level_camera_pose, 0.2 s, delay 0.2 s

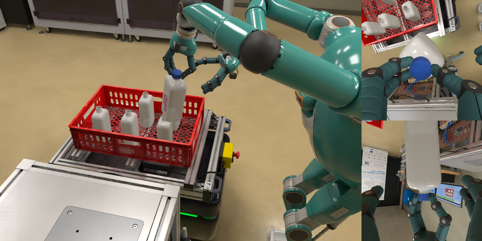R 67 549 975, -90 37 -24, 31 15 -94, 124, tips 0 -71 146, 12 70 147, -12 70 147. L -9 515 939, -16 97 15, 83 22 -52, 24, tips 0 21 144, 12 -20 146, -12 -21 146. Camera 1589, 0 61 79, 100 0 0
R517637494410537476531515406124t500500500i500500500m500500500 L498629485484597515583522448024t500500500i500500500m500500500

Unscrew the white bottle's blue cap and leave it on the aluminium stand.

R515638493410537476531515406103t500513500i500489500m500489500 L504628487482597514583523449009t500470485i500524490m500525490
